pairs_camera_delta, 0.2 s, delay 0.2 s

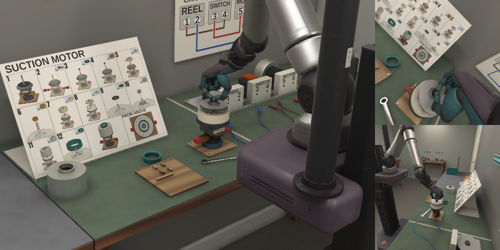R 78 -73 1697, -2 91 42, -79 -28 56, 2, tips 17 35 106, 18 57 109, 7 46 63, -10 43 56, -22 42 51. Base. Camera 808, 2 -90 -43

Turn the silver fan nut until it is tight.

position x=+0 y=+1 z=+0 rotation rx=+0.1 ry=+0.2 rz=+0.1 grip=+11 thumb thumb_x=+0 thumb_y=-6 thumb_z=+0 index index_x=-1 index_y=+8 index_z=-1 middle middle_x=+0 middle_y=+0 middle_z=+6 ring ring_x=+0 ring_y=-1 ring_z=+4 little little_x=+0 little_y=-1 little_z=+3 | base forward=+0 left=+0 turn_left=+0.0
